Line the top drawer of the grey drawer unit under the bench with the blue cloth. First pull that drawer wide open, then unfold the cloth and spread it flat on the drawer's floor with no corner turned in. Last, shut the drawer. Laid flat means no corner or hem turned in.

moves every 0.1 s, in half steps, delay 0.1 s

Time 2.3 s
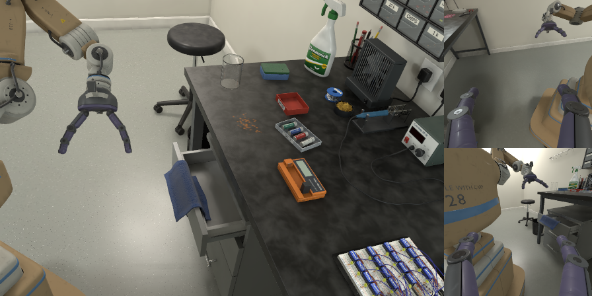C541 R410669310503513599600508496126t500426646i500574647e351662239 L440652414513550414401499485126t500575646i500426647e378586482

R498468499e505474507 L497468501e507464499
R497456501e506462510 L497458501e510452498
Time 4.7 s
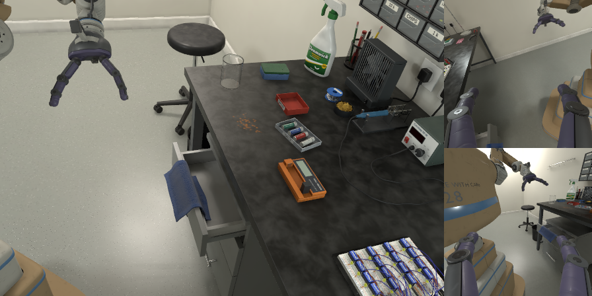C541 R410635310503513599600508496126t500426646i500574647e353627244 L442620417517552416404527497126t500575646i500426647e377554487

L529554527541540422500e516532524
L531558527545544420500
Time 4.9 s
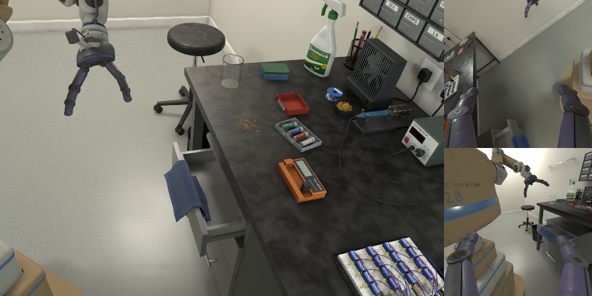C541 R410634310503513599600508496126t500426646i500574647e353627244 L445626420521558421416552516126t500575646i500426647e378559491

L531558527547548423500
L532560530549550424500
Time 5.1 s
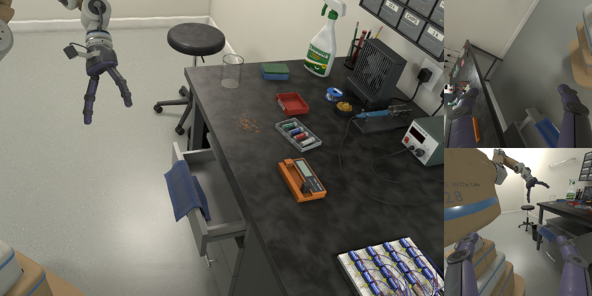C541 R410635310503513599600508495126t500426646i500574647e353627244 L449633423525564428438569539126t500575646i500426647e382559491

L532560530553554426500
L532560530553556429500
